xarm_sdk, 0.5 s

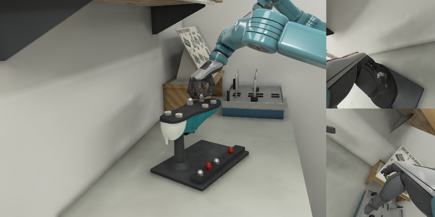R 532 -197 353, 0 0 -100, 100 0 0, 96, tips 15 -12 123, 21 106 124, 4 106 125. L 584 159 196, 0 0 -100, -56 -83 0, 6, tips 18 -32 106, 18 -61 108, 6 -45 63. Base. Camera 197 1125 470, 47 -84 -28, -88 -48 -5
right.set_servo_cartesian([532.1, -196.5, 353.2, -180.0, -0.1, 90.0])
right.set_gripper_position(850)
right.move_thumb(15.0, -12.0, 123.1)
right.move_index(21.2, 105.6, 124.3)
right.move_middle(4.0, 106.3, 125.3)
left.set_servo_cartesian([583.9, 159.2, 196.0, -179.8, -0.1, -34.2])
left.set_gripper_position(50)
left.move_thumb(17.6, -32.3, 105.8)
left.move_index(18.0, -61.0, 107.6)
left.move_middle(6.2, -45.0, 62.8)
base.move(0.0, 0.0, 0.0)

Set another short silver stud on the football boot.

right.set_servo_cartesian([532.4, -195.6, 353.3, -180.0, 0.0, 90.0])
left.set_servo_cartesian([586.9, 160.4, 196.0, -180.2, 0.1, -94.7])
left.set_gripper_position(0)
left.move_thumb(17.6, -36.1, 103.8)
left.move_index(19.0, -54.9, 104.6)
left.move_middle(6.2, -45.0, 62.7)
base.move(-0.2, 0.2, 0.0)
